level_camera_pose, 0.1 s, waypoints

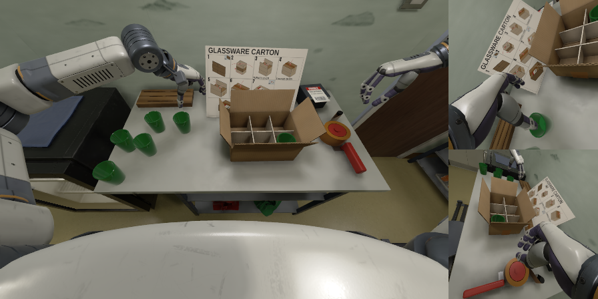R 458 308 378, -12 97 -21, -86 0 51, 10, tips 15 34 124, 21 59 125, 4 59 125, -12 60 122, -28 62 109. L -119 358 457, -8 99 8, -68 1 -74, 90, tips 15 6 124, 24 -99 125, 6 -99 125, -10 -40 66, -22 -39 59. Base. Head 0 57. Camera 555, 0 84 54, 100 0 0
R614577345488597479414500551010t500500500i500500500m500500500r500500500l500500500 L470590364492599508432501426090t500500500i500500500m500500500r500500500l500500500 B500500500 E500500

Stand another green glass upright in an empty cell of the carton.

R614577345488597479413500550010 L460599367494600506433500426092t500501500i500499500m499498500r500500499 E504499
